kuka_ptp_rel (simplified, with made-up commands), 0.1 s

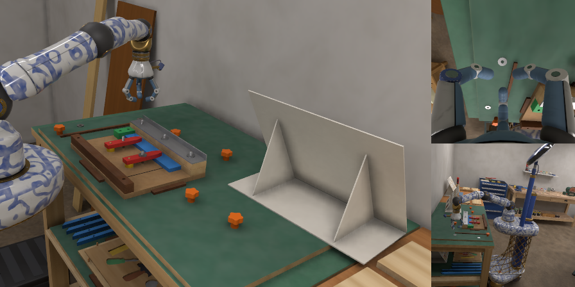R joints -12 68 51 43 133 -83 -23, 620 295 89, 0 -1 -100, -39 -92 1, 36, tips 0 -26 133, 23 13 132, -23 13 132. Torso joints 530. Base. Camera -132 -1052 593, 59 71 -39, 79 -61 8

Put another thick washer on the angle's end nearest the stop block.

PTP_REL {A1 0.09, A2 0.37, A3 -0.10, A4 0.38, A5 -0.15, A6 0.61, A7 0.17}
GRIP(36.1)
